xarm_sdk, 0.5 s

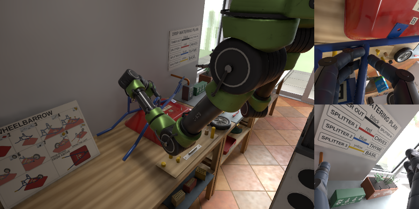R 598 -587 340, 87 -48 1, -39 -69 61, 126, tips 0 -75 146, 12 74 147, -12 74 147. L 540 -14 213, -26 -32 -91, 15 -95 29, 3, tips 0 9 144, 12 -12 146, -12 -11 146. Base. Camera -51 672 730, 57 -66 -48, -75 -66 1
right.set_servo_cartesian([598.5, -587.3, 340.4, 88.9, -52.4, 61.9])
right.set_gripper_position(850)
right.move_thumb(0.0, -74.9, 145.6)
right.move_index(11.5, 73.7, 146.7)
right.move_middle(-11.5, 73.7, 146.7)
left.set_servo_cartesian([539.5, -14.2, 212.5, 162.2, 17.2, 3.4])
left.set_gripper_position(19)
left.move_thumb(0.0, 8.5, 143.8)
left.move_index(11.5, -11.6, 146.3)
left.move_middle(-11.5, -11.2, 146.0)
base.move(0.0, 0.0, 0.0)

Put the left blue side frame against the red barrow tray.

right.set_servo_cartesian([598.3, -587.3, 340.5, 88.7, -52.3, 62.1])
right.move_thumb(0.0, -74.8, 145.6)
right.move_index(11.5, 73.6, 146.8)
right.move_middle(-11.5, 73.6, 146.8)
left.set_servo_cartesian([529.1, -70.0, 178.2, 162.6, 26.8, 5.0])
left.set_gripper_position(0)
left.move_thumb(0.0, -17.6, 128.6)
left.move_index(11.5, 15.4, 131.3)
left.move_middle(-11.5, 11.8, 133.9)
base.move(0.0, -0.1, 0.0)
